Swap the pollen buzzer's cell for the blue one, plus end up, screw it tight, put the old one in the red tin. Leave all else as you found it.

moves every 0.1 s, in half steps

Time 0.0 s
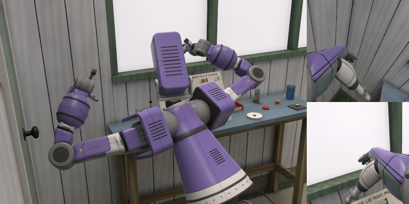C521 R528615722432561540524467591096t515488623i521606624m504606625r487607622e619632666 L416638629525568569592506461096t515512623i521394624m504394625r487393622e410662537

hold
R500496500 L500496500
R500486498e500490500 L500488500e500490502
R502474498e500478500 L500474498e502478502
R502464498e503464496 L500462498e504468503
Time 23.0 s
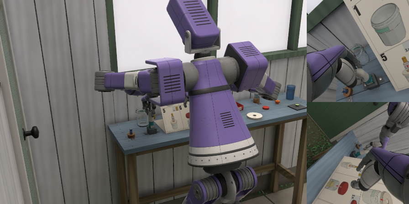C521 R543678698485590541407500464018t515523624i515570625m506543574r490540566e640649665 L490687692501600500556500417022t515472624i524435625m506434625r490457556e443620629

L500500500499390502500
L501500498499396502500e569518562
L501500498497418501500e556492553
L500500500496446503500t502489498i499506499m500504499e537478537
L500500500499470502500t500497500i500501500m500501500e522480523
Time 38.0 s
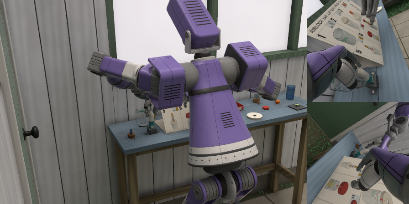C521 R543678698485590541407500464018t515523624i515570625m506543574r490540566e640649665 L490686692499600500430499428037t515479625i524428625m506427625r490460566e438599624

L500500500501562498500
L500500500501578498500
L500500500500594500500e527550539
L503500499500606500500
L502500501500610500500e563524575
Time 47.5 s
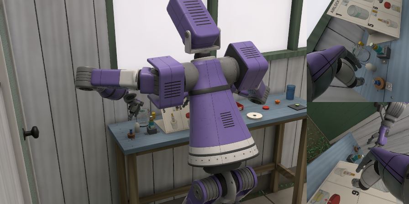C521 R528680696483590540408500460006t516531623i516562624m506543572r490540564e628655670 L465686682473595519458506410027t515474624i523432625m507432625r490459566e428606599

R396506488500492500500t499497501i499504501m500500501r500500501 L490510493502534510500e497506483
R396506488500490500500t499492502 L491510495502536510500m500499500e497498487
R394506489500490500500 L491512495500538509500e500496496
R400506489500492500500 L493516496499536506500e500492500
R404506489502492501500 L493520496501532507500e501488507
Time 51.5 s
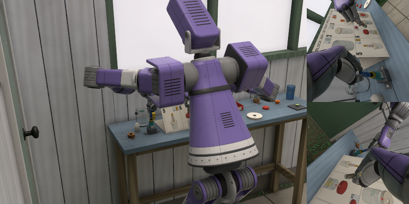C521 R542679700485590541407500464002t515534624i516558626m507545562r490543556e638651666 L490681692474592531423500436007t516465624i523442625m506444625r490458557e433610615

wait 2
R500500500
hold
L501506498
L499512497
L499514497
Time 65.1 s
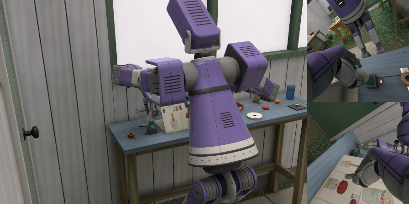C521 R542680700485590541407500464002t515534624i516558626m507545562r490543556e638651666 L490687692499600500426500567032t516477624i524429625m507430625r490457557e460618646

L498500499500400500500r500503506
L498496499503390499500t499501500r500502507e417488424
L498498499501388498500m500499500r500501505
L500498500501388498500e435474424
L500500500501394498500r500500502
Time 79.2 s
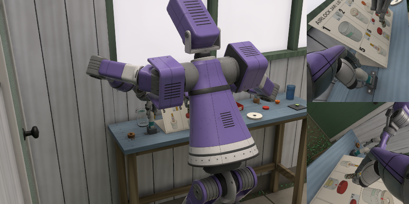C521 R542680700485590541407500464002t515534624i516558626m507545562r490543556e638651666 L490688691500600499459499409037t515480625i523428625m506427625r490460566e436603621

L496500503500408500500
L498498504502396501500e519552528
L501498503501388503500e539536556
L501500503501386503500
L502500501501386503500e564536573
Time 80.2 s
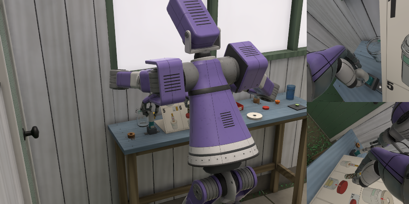C521 R542679700485590541407500464002t515534624i516558626m507545562r490543556e638651666 L490687692501600500598499482027t515475625i523433625m506433625r490460566e457621643

L500500500499486502500t500498500i500504500m500504500
Lt500493498i500501499m500501499
Lt501487496i499505498m500504498r500500498
L500500500500502500500t502482495i499507498m499507497r500500497
L500500500500518500500i499508498e491488495
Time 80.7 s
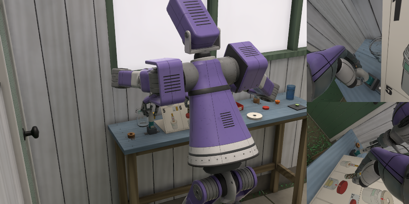C521 R542679700485590541407500464002t515534624i516558626m507545562r490543556e638651666 L490688692500600500599500487023t515473624i523434625m506435625r490460564e458621644

L498500499500536500500i499509498r500500497
L498500499500564500500r500500497
L498500499500588500500t500486496i499508498e449468463
L500500500500602500500t500485496r500500497
L500500500500604500500t500484496i499508498e439468440
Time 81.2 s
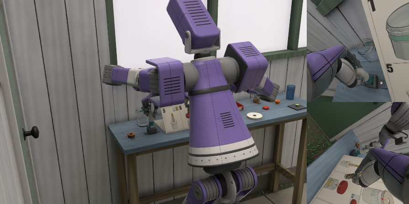C521 R542680700485590541407500464002t515534624i516558626m507545562r490543556e638651666 L490688692500600500574500432022t516473624i524435625m505436625r490460560e448614637

L500500500500606500500r500499497e441466434
L498500499501606498500
L498500499499602497500e459466443
L498502499499602497500r500499499
L501502498499592497500
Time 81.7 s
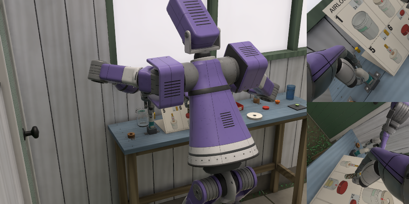C521 R542679700485590541407500464002t515534624i516558626m507545562r490543556e638651666 L490688692499600499488499401022t516472624i524435625m505436625r490459557e437605623

L501502498499582497500e504450502
L500500500501564498500i499509497r500499499e514452516
L496500503501546498500e514470516
L498500504500534500500e505498507
L499500502502528501500t499489497i499507499m501505499
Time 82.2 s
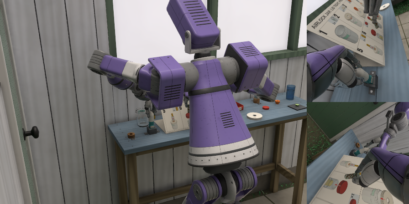C521 R542679700485590541407500464002t515534624i516558626m507545562r490543556e638651666 L490688692500600500439500421022t515472624i524435625m505436625r490457555e439597624

L500502500500534500500i499506498m501504498e487550486
L500500500500548500500
L498500499500564500500i499507498m500505498
L500500500500576500500t500487496m500506498
L500500500500588500500t500485496i499508498m500507498
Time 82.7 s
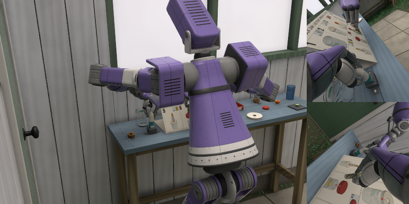C521 R542679700485590541407500464002t515534624i516558626m507545562r490543556e638651666 L490688692499600500409499458023t515472624i524435625m506435625r490457555e438612623

L500500500500598500500t500484496i499509498e543532556
L500500500500602500500
L502500501500604500500e567514575
L500502500500606500500
L500500500499606502500e583502571
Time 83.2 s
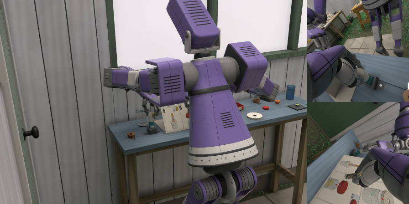C521 R542680700485590541407500464002t515534624i516558626m507545562r490543556e638651666 L490688692501600500411501546022t515472624i524435625m507435625r490457555e452618640

L500500500499588502500
L500500500501562503500t501486496i498507498e551490537
L498502499501538503500t500494499i499503499m500503499
L498500499501518503500t500501500i500499500m500499500
L498500499499502502500
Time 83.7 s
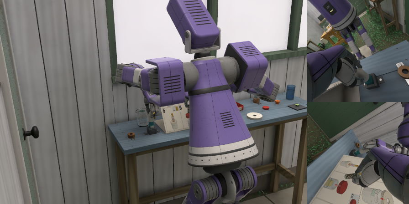C521 R542679700485590541407500464002t515534624i516558626m507545562r490543556e638651666 L490688692501600500445500584024t515474625i524434625m507435625r490457555e464617648

L500500500499494502500t500501500i500498500m500498500
L500500500499476502500t500502500i500498500m500497500
L500500500499454502500t500504500i500495500m500495500r500500501
L498500499500426500500t500505500i500494500m500494500r500502505e441494461
L497502501502402501500t500503500r500501505
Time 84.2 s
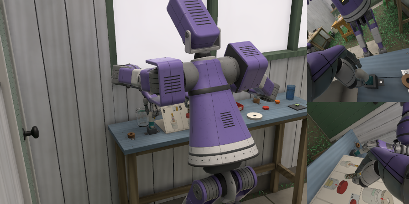C521 R542680700485590541407500464002t515534624i516558626m507545562r490543556e638651666 L490688692500600499422500562034t514478625i524429625m507429625r490458557e457617644

L497500501502390501500i500498500r500501505e416486426
L498498499501386498500r500501506
L498498499501388498500t501500500e433474423
L500500500501392498500
L500498500503404499500e468448457
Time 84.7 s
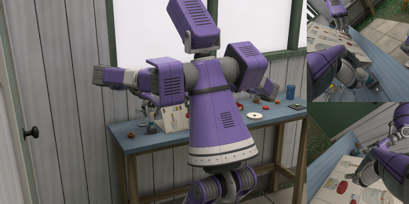C521 R542679700485590541407500464002t515534624i516558626m507545562r490543556e638651666 L490688692499600499406499467037t515479625i524427625m507427625r490460565e439611626

L501500498503418499500r500500501
L501498498503434499500e498438495
L503500499501450498500e504460502
L500500500499464497500e502480501
L500500500498470499500
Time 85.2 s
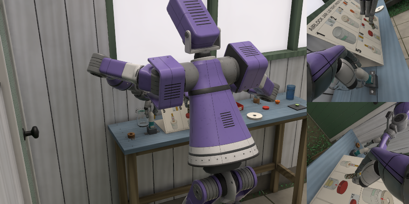C521 R542679700485590541407500464002t515534624i516558626m507545562r490543556e638651666 L490688692500600500437500422037t515479625i524427625m507427625r490460566e438599624

L501500498499464502500
L503498499500454500500
L500502500500436500500
L497500501502416501500
L498498504502398501500e512556517
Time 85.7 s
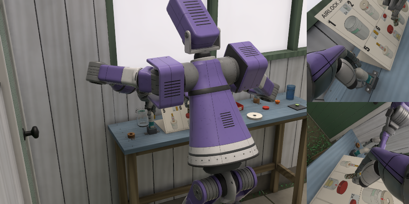C521 R542679700485590541407500464002t515534624i516558626m507545562r490543556e638651666 L490688691500600499482499402037t515479625i524427625m507427625r490460566e436609620

L501498503502390501500
L501500503502386501500e548536565
L500502500501386503500
L500500500499384502500e568536573
L503502499497386501500
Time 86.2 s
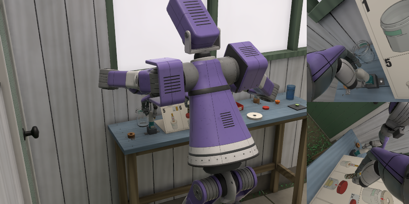C521 R542679700485590541407500464002t515534624i516558626m507545562r490543556e638651666 L490688692501600501575500434037t515479625i524427625m507427625r490460566e447619635

L503502499496400503500t500494500i500505500m500505500e566526556
L504502497496422503500t500488500i500511500m500511500e553500545
L501500498499452502500t500487500i500512500m500512500e534484531
L501500498499480502500t500498499i499501499m500500499
Lt501492497i499501498m499500498r500500498
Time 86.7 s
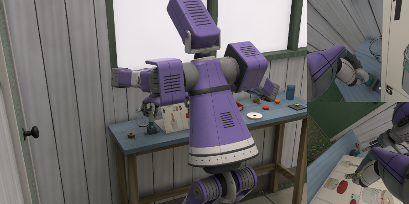C521 R542680700485590541407500464002t515534624i516558626m507545562r490543556e638651666 L490688692500600500599500487024t514474626i524435626m507434626r490460566e458620644

L500500500t502485495i498503498m499503497r500500497
L500500500500500500500t502484495i499506498m499506498
Lt502484495i499508498m500507498r500500497
Lr500500497
hold
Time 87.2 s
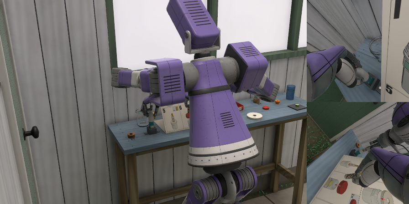C521 R542679700485590541407500464002t515534624i516558626m507545562r490543556e638651666 L490688692500600500599500487022t515472624i524434625m506434624r490460561e458621645

Lr500500497
L497498501
Lr500499497
hold
hold
L500500500500518500500t503479494i499509498m500508498r500499499
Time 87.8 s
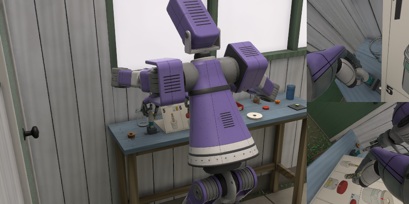C521 R542679700485590541407500464002t515534624i516558626m507545562r490543556e638651666 L490688692500600500599500487023t515472624i524434625m506435624r490459557e458620644

L500500500500542500500t504466486i498516495m499514494
L498498499500572500500t506458479i497521492m499518491r500499499e460472473
L497498501500596500500m499518491
L498498499500606500500t505457478i496522492m500519491e439462444
L498500499500608500500r500499500
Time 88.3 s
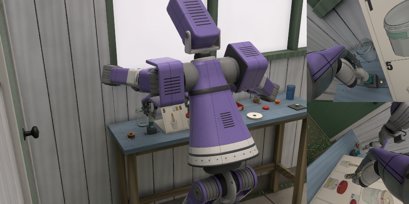C521 R542679700485590541407500464002t515534624i516558626m507545562r490543556e638651666 L490688692500600499569499427020t516471624i524435625m506436624r490458556e447614636

L500500500501608498500e442466433
L500500500501610498500
L500500500501606498500e465460451
L499500497501602498500
L499500497499590497500e495452488
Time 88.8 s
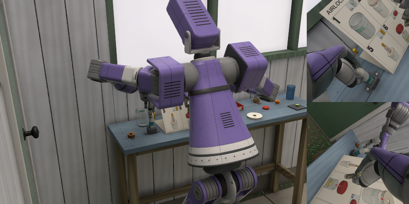C521 R542680700485590541407500464002t515534624i516558626m507545562r490543556e638651666 L490688692499600499479499402021t516471624i523435625m507435624r490457556e437604622

L501500498499576497500
L500500500499556497500e528440530
L499500502500538500500e520462522
L498500504500532500500
L499500502500532500500e481552484
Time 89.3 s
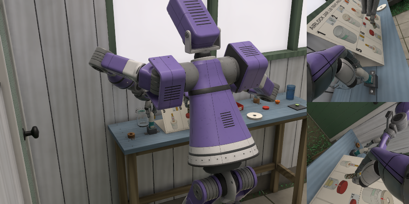C521 R542680700485590541407500464002t515534624i516558626m507545562r490543556e638651666 L490688692500600500436500424021t515471624i523435625m507435624r490457556e440595626

L500500500500544500500
L498500499500560500500
L498500499500578500500
L501500498500592500500
L501500498500602500500
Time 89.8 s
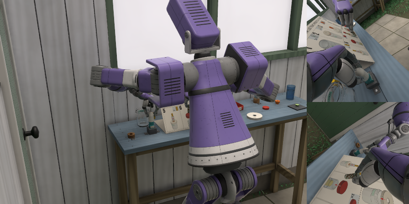C521 R542679700485590541407500464002t515534624i516558626m507545562r490543556e638651666 L490688692500600500404500472021t515471624i523435625m507435624r490457556e439614626

L500500500500606500500e559526570
L500500500500608500500
L500500500499608502500e580506577
L499500497499590502500t501458478i498523491
L499500497499570502500
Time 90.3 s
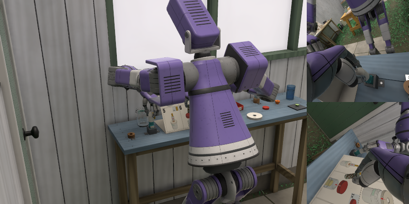C521 R542680700485590541407500464002t515534624i516558626m507545562r490543556e638651666 L490688692501600501420500560020t522471624i523434625m506437624r490457556e456618643

L497500496499554502500t495458478m499517492
L496500495498542504500e532490525
L494498495498528504500t490458478i498524490m500514493
L494498495498520504500t488459479m501512494
L493498496499512502500
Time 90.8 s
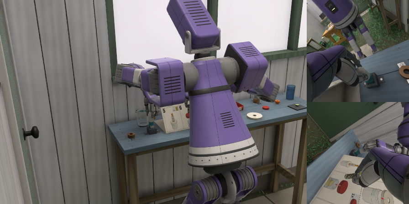C521 R542680700485590541407500464002t515534624i516558626m507545562r490543556e638651666 L491688693501600500443500582017t528470624i525434625m505441624r490457556e463617648

Lt484460479i496522491
Lt483462480i496521492m501510494
L494500495498504504500t483463481
Lt489467486i497517494m500508496
L494498495t494488497i499507498m500503499
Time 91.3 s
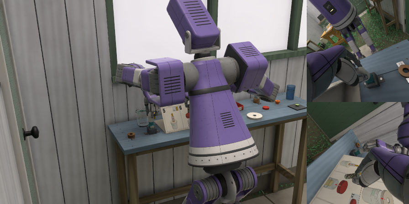C521 R542680700485590541407500464002t515534624i516558626m507545562r490543556e638651666 L491688693501600501445500583017t528469624i524433625m504441624r490457556e464617649

R502500501t501511497i502486495r500501500 Lt500501500i500499500m500499500
R519502507500504500500 L496498495499502502500t500501500m501498500
R541504516500510500500 Lt499502500i500498500m501497500
R567504527500516500500 Lt499501500i500498500m500497501
R586504539500520500500 L498498499499500502500t498505500i500495500m500494501r500501501
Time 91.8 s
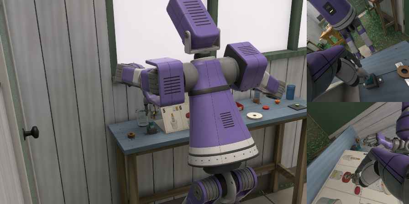C521 R552680704488590542404500472002t515534625i516557626m507545562r490544556e644647663 L490688692500600500445500584024t528473624i525431625m505437624r490457556e463617649

R598504545500524500500 L498490499499494502500t492511500i500490500m501486501r500502504
R603502545500524500500 L500476500500486500500t490511500i499491500m501485500r500501505
R603496545500526500500 L500460500500476500500t491507500i499495500m501491500r500501505
R602492547500526500500 L499448502500468500500t494502500i499500500r500501505e471466483
R602488547501526498500 L499440502500464500500i500501500r500501504
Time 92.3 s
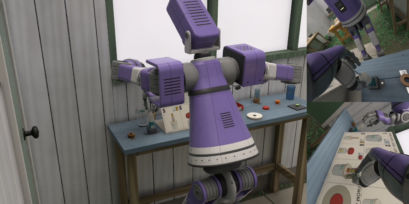C521 R580680717498590543400500495002t515534625i516557626m507545562r490544556e660626655 L490678692499600500430500572046t517484624i524422626m506423625r490459564e459613646

R602486547501526498500 L499436502500462500500r500501503
R597482547500528500500 L500438500500464500500
R596476549500528500500 L500444500501466498500t499500500
R600476555501530498500 L500454500501472498500
R595482560501528498500 L500468500498478499500t499503500i500498500m501497500e484478483
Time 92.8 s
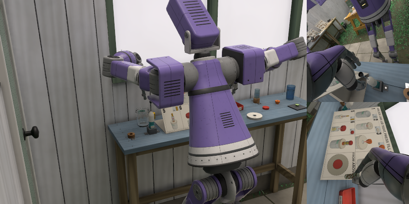C521 R606674730509590542402500520002t515534625i516557626m507545562r490544556e662595654 L490664692500600500412500548046t515484624i524422626m506423625r490460566e450605639

R584494569500526500500 L500482500498470499500t500508500i500492500m501492500e480484478
R573506582500524500500 L499494502500452500500t500512500i500489500m500488500e468490466
R553520585501520498500e497640505 L497500501500434500500i500491500
R538530584501518498500e477664515 L498500499500422500500
R518540583500516500500e450640537 L501500498500414500500
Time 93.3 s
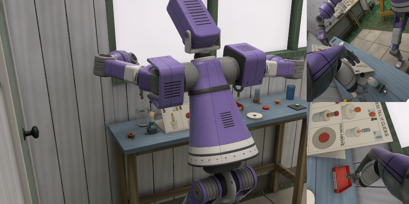C521 R622678752516590540408500538002t515534625i516557626m507545562r490544556e661620655 L490663692499600499400499495070t515496624i524411626m506411625r490460566e442601630

R503550587501512498500 L500500500500406500500
R491544579501506498500 L499498502503416499500
R487538561501504498500 L500500500503434499500e483466462
R490524537 L501500498501458498500
R495512515 L501500498501482498500
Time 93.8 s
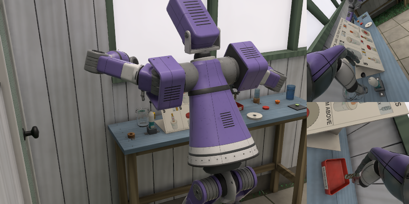C521 R620688767518590539410500543002t515534625i516557626m507545562r490544556e645638668 L490662692500600500420500440070t515496624i524411626m506410625r490460566e436594618

hold
hold
hold
hold
R490514497 L487496491504496505500t500502500i500498499m500498500
R479530496 L470490480509490509500t500505500i500495499m500495500e489476465
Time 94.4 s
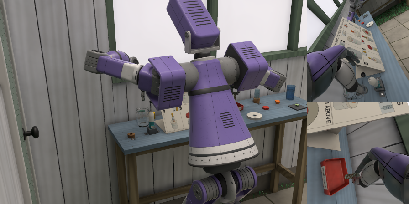C521 R620689767519590539410500543002t515534625i516557626m507545562r490544556e645639668 L489662692499600501421500439071t515496624i524411625m506410625r490460566e435593616

R479546496 L452486467512484515500i500495500e481470441
R487554498 L439482458515482519500e474486419
R495550497t502512497i502488496 L434482453520480519500e471506407
R496538498 L431480454520478522500e470522404
R500526500 L433480455520478522500e479526409
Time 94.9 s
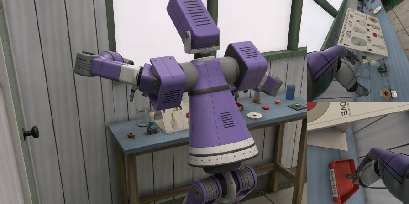C521 R617701767519590539410500543002t516534625i516557626m507545562r490544556e641644668 L473658681482597515433499426080t515501624i524406625m506406625r490460566e428592596

R500518500t501509497i501491497 L438480459519478521500e486522417
R500510500t500503499i500497499 L450486466514482516500
Rt500499500i500501500 L465494476508490511500
Rt500499500i500501500 L481496488504494506500
Rt500498500i500501500 L495498497501498503500
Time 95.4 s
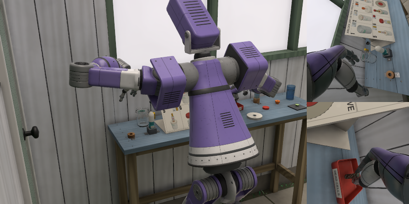C521 R616703767519590540410500543005t515532625i516559626m507545562r490544556e640645668 L461654674468592522443500418080t515501624i524406625m506406625r490460566e427597580

Rt500497500i500502500
Rt500495500i499506500m500500502r500499502
R500500500t500492500i499510500r500499505
Rt500494500m500499507r500499505
R500492500i500505499m500497506r500499505
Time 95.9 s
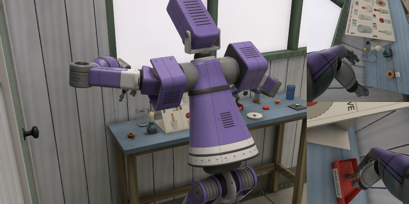C521 R617703767519590540410500543017t515525625i515568626m507545565r490542560e640645668 L461654674467592522443500418080t515501624i524406625m506406625r490460566e427597580

R500472500t500500499m500499507r500499505
R503448499t500499500m499501504r500498504
R509422496t500494500i500506500m499501504r500499503
R519406489t500488500i500512500m500500502
R533404479t500484500i500516500m500500502
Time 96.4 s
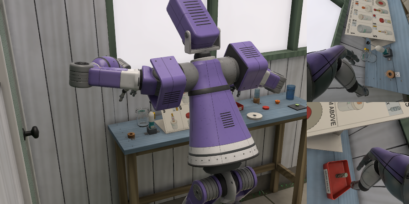C521 R618688766519590540410500543026t515519625i515575625m506544573r490541565e646639667 L461654674467592522443500418080t515501624i524406625m506406625r490460566e427597580

R547408470t500483500i500516500
R554418465i500511500
R553428466
R542448474e533446474
R528464485e521458486
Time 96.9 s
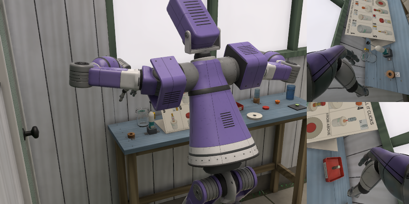C521 R631668758519590540410500543051t515502625i515592625m506544574r490541566e659623659 L461654674467592522443500418080t515501624i524406625m506406625r490460566e427597580

R513482493
hold
hold
hold
hold
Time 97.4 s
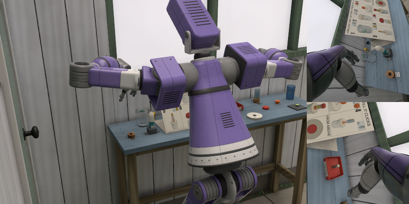C521 R632666757519590540410500543051t515502625i515592625m506544574r490541566e660620658 L461654674467592522443500418080t515501624i524406625m506406625r490460566e427597580

hold
hold
hold
hold
hold
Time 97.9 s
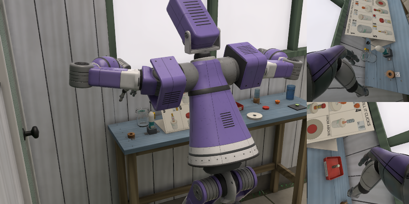C521 R632666757519590539410500543051t515502625i515592625m506544574r490541566e660620658 L461654674467592522443500418080t515501624i524406625m506406625r490460566e427597580

done
